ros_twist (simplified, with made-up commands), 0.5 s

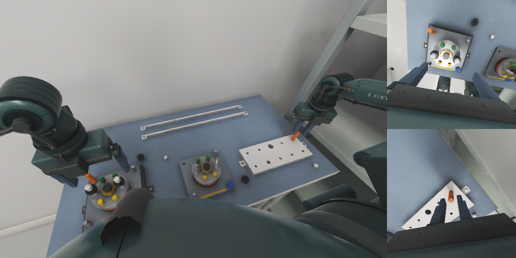R 354 -556 74, 0 0 -100, -50 -86 0, 27. L 330 134 190, 0 -1 -100, -1 -100 1, 107. Base. Camera 104 -25 531, 64 -21 -74, -32 -95 0

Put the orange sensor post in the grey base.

right_twist: {linear: {x: 0.000, y: -0.001, z: -0.039}, angular: {x: 0.00, y: 0.00, z: 0.00}}
right_gripper: {position: 0.027}
left_twist: {linear: {x: 0.000, y: 0.000, z: 0.000}, angular: {x: 0.00, y: 0.00, z: 0.00}}
left_gripper: {position: 0.107}
cmd_vel: {linear: {x: 0.000, y: 0.000}, angular: {z: 0.000}}
